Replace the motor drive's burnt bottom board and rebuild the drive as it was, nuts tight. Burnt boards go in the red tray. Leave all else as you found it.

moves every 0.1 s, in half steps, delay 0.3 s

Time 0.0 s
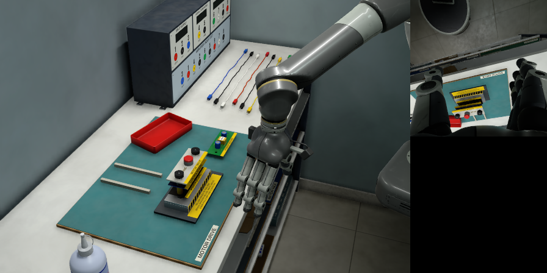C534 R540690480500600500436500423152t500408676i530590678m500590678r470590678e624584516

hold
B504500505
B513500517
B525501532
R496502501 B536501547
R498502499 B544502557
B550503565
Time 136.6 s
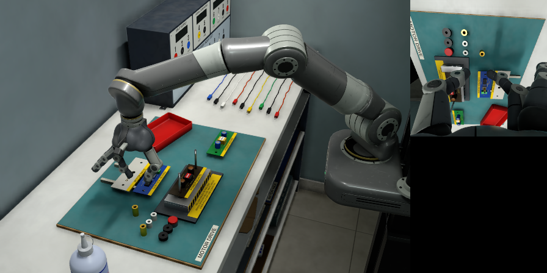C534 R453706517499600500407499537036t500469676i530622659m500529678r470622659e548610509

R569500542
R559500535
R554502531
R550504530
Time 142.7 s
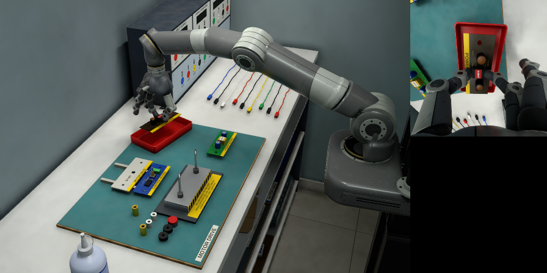C534 R459724620501600500422501562022t500475675i530595676m500521678r470596676e535634561

hold
hold
hold
R500500500
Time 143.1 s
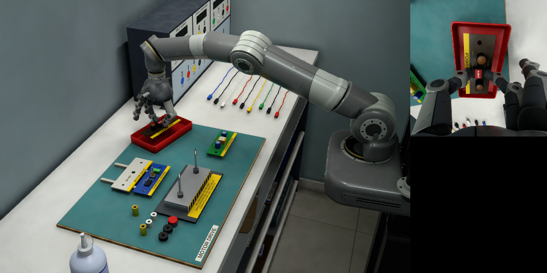C534 R458727619500600500421500562022t500475675i530595676m500521678r470596676e534635560

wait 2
R502512501
R501528498
R501540498
R500542500
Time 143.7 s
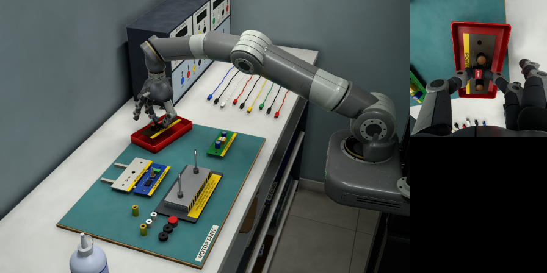C534 R459727620500600500421500562022t500475675i530595676m500521678r470596676e534635560

R500532500
R500520500
hold
hold
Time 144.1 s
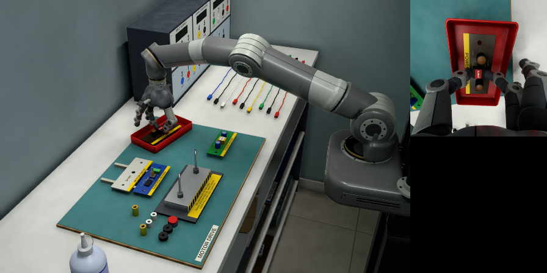C534 R459735620500600500422500562022t500475675i530595676m500521678r470596676e533638561

hold
hold
hold
Rt500505498m500492497
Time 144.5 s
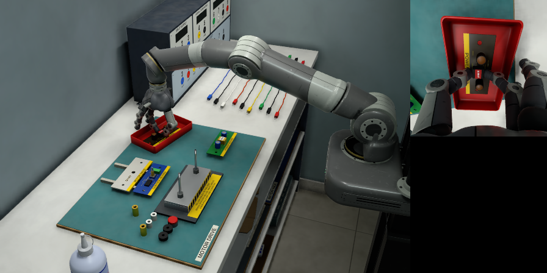C534 R459737620500600500421500562022t500475676i530595676m500521678r470596676e533639561

R500498500t500499500m500499500
Rt500498500m500501500
R500494500t500499500
R500476500t500499500m500502500
R504458499t500498500m500503500
R525450492500496500500t500494500i500513493m500507500r500513493
R550452485500492500500t500496500i500517491m500505500r500517490
R568466479500490500500i500519488r500516490
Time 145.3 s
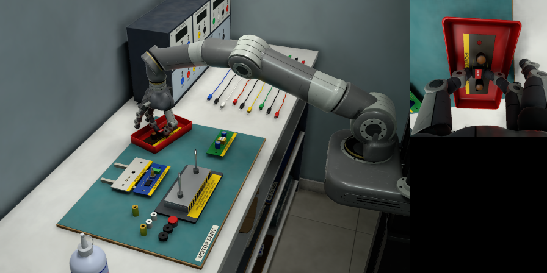C534 R459735620500600500421500562026t500473676i530595676m500523678r470596676e533638561

R579484476501488498500i500516489r500515489
R588496475499488498500i500513490r500513490
R592498474499486498500r500510492e543434471
R597498473501486498500i500504496r500506495e545438471
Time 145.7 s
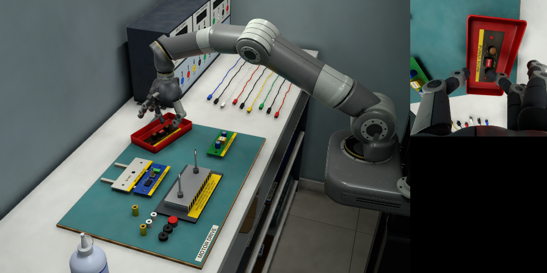C534 R471725616499600500418499557036t500469676i530613666m500528678r470612667e541618554

R597500473501486498500e550442478
R588500475499486498500
R579500478499488498500i500501499
R572504480501490498500
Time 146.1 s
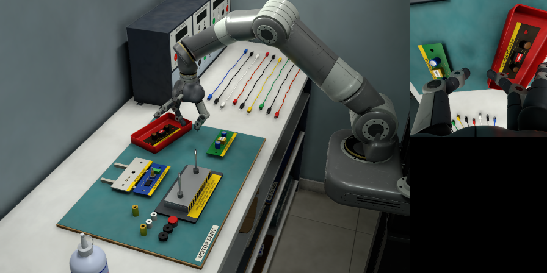C534 R492725610499600500412499548036t500469676i530623658m500528678r470624658e552604548

R566508481501490498500
R550512485499492498500
R531514492
R515510498
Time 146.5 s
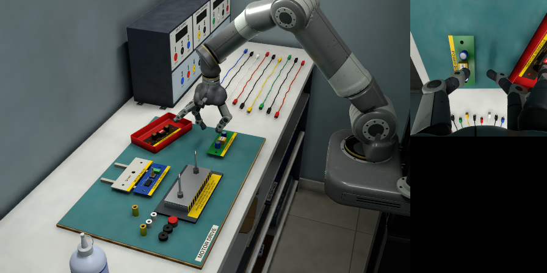C534 R509725605499600500408499539036t500469676i530624657m500528678r470624657e562595546

R505504497
hold
R498500499500498500500
hold
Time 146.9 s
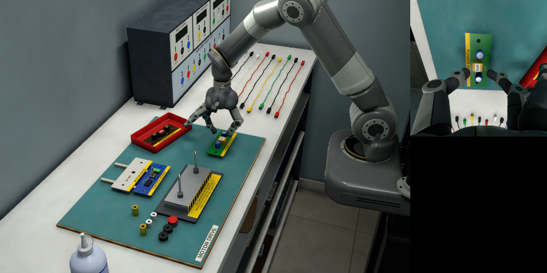C534 R515728604500600500407500537036t500469676i530624657m500528678r470624657e564594547

hold
hold
R500514500
R501528498t500504500m500495500
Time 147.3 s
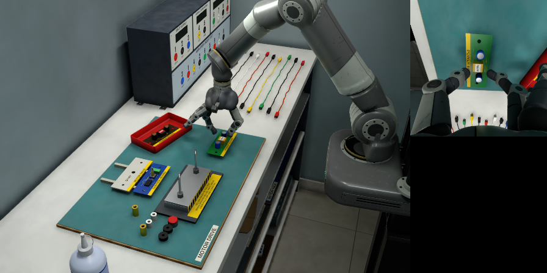C534 R515728604500600500407500536036t500469676i530624657m500528678r470624657e563594547

R500534500t500510500
R500530500t500505500m500495500
R502518501t500505500m500494500
Rt500501500m500496499
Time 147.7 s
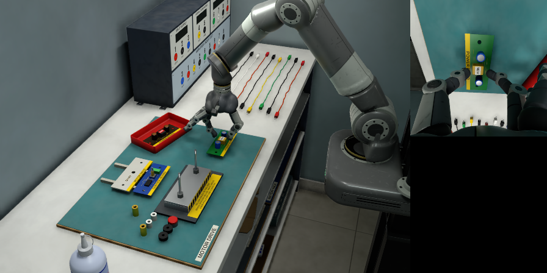C534 R515732603500600500407500536033t500470676i530624657m500526678r470624657e562596547

R500500500t500505498i500496504m500491497r500496504
Rt500509496i500493506m500486494r500493506
Rt500510496i500493506m500485494r500493506
Rt500511497i500492506m500485495r500492506
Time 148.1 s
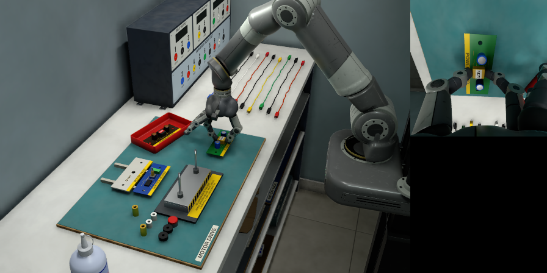C534 R515735604500600500407500536025t500475676i530624657m500523678r470624657e560597549

R500496500i500492506r500492506
R500484500t500510497i500492506m500485495r500492506
R500466500i500492505r500492505
R501440498i500492505r500492505
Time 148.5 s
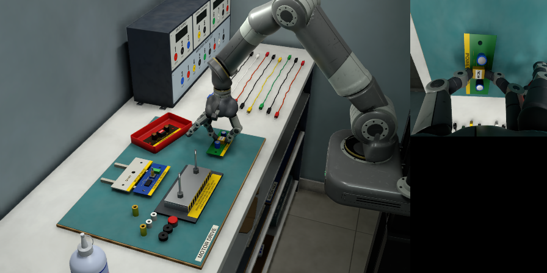C534 R515735604500600500407500536022t500476675i530616664m500522678r470616664e560597549

R500418500i500492505r500493504
R499406496i500492505r500493504
R494404486e543470471
R486412469r500495502
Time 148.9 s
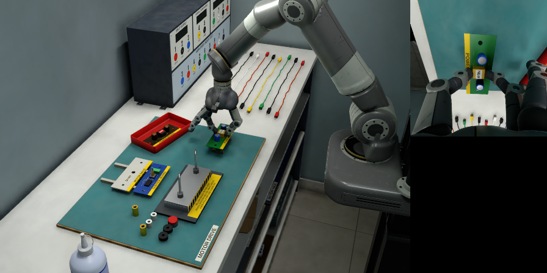C534 R515723604500600500407500536022t500477675i530605671m500522678r470605671e567592546

R477424450
R470452429r500496501
R463478415r500496502
R459494410
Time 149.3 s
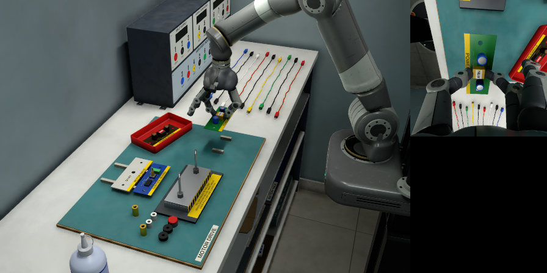C534 R513705599499600500407499536022t500477675i530600675m500522678r470599675e574587541

R459498410
R461500408
R461500408
R459500408
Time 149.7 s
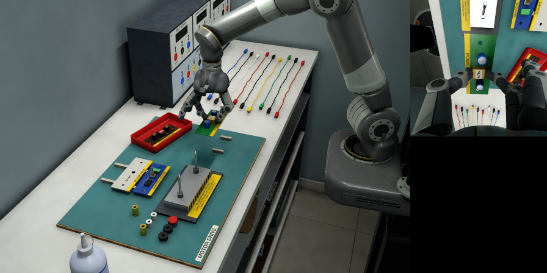C534 R505700580500600500407500536022t500477675i530599675m500522678r470595676e579584534

R460500412
R465500418
R467502424e486508469
R469504431
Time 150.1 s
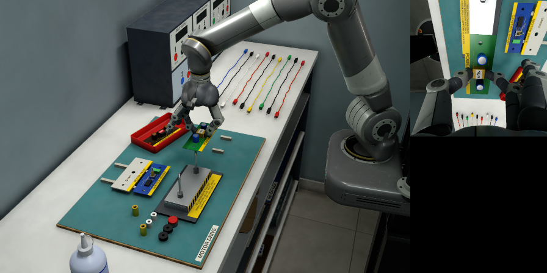C534 R496700559500600500407500536022t500477675i530599675m500522678r470594677e578585528

R472508438500502500500
R479514455
R489518474
R495510488
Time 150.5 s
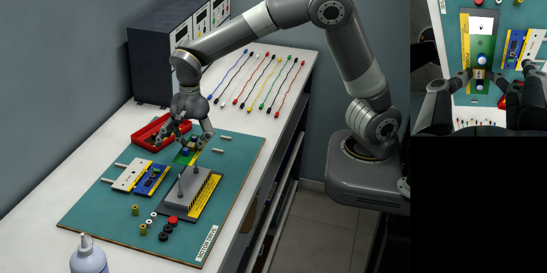C534 R488701541500600500407500537022t500477675i530599675m500522678r470594677e574587521

hold
hold
R500500500
hold
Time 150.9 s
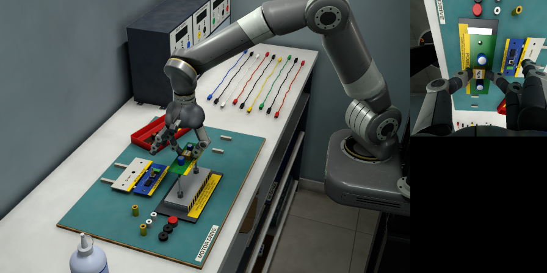C534 R487704537500600500407500537022t500477675i530599675m500522678r470594677e572588519

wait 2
R502506501
R502514501500498500500
R502514501
R500510500
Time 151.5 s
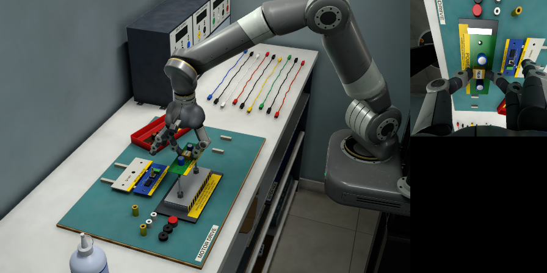C534 R487704537500600500407500537022t500477675i530599675m500522678r470594677e572589519

R500506500
hold
hold
hold
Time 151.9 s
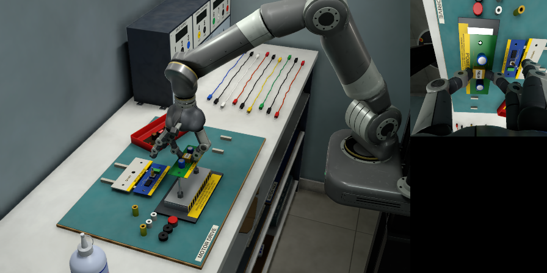C534 R487707537500600500407500536022t500477675i530599675m500522678r470594677e571589519

hold
R502510501
R502522501
R500532500
R500538500
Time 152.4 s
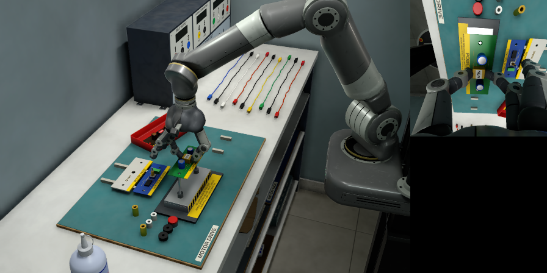C534 R487708537500600500407500536022t500477675i530599675m500522678r470594677e570589519

R500540500
R500540500
R500540500
R500538500
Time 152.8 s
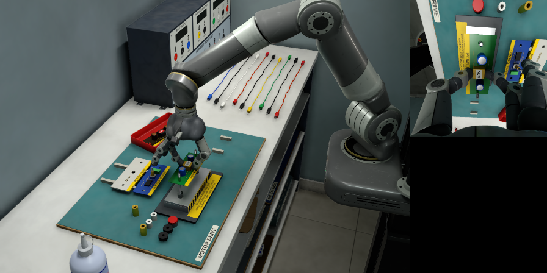C534 R487716537501600500407500536022t500477675i530599675m500522678r470594677e566592519

R502528501
R500518500
hold
hold
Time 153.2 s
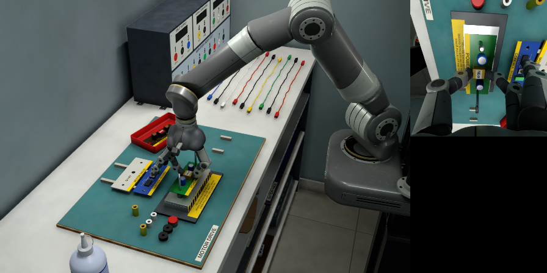C534 R487724537501600500407501536022t500477675i530599675m500522678r470594677e562595518

hold
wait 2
Rt500505498m500492497
Rt500499500m500499500
R500498500t500498500m500501500
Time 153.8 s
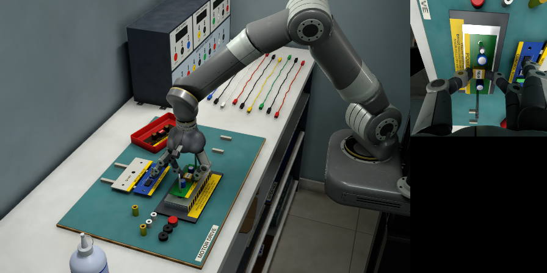C534 R487725537500600500407500536022t500476675i530599675m500522678r470594677e562595518

R500494500t500497500m500503500
R499486502t500497500m500504500
R501478502t500495500i500507496m500505500r500509496
R502460501i500514491r500517491
R501444498i500519487r500523486
R500434500i500517488r500519487
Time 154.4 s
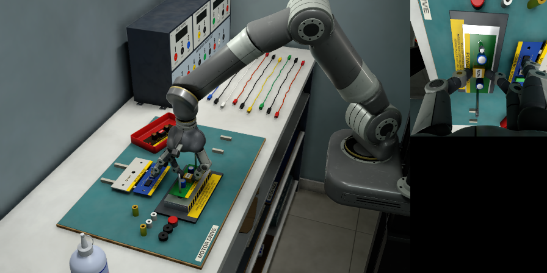C534 R487724537500600500407500536028t500473676i530599675m500525678r470594677e563594518

R496434499i500512491
R477446487i500507494r500507494
R454462473t500504500m500496500r500505495
R438480462t500502500m500496499r500503497
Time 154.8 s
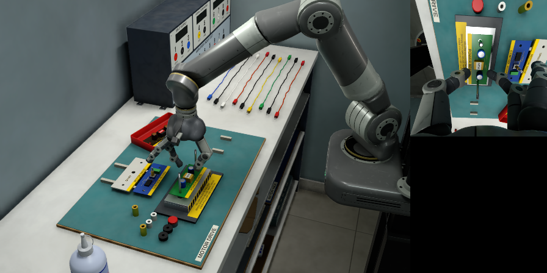C534 R487712537500600500407500536036t500470676i530617663m500529678r470617664e568590519

R431492458500500500500t500505499i500499500m500491498r500500499e455534475
R423498456t500501500i500503497m500498500r500504497
R416500450t500504499i500503498m500494499r500503497
R413508449t500501501i500506494m500502501r500506495
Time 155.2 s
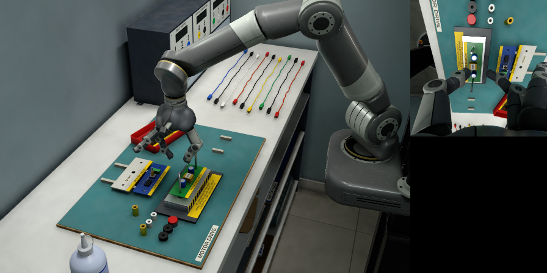C534 R478703532500600500407500536032t500471676i530621660m500526678r470621660e566592518

R416518452i500505496
R430546460i500503497
R446572469
R467588483
